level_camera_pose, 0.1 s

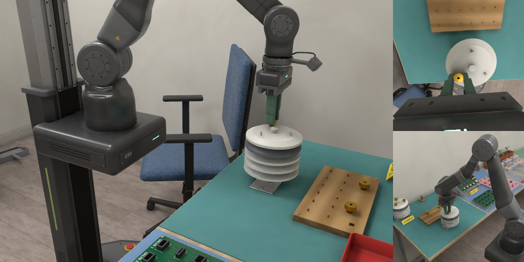R 188 323 852, 0 100 0, -49 0 -87, 22. Base. Camera 480, 0 39 92, 100 0 0
R547581463500600500451500413022 B500500500

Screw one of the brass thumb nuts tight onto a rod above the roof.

R547581463500600500416500446012
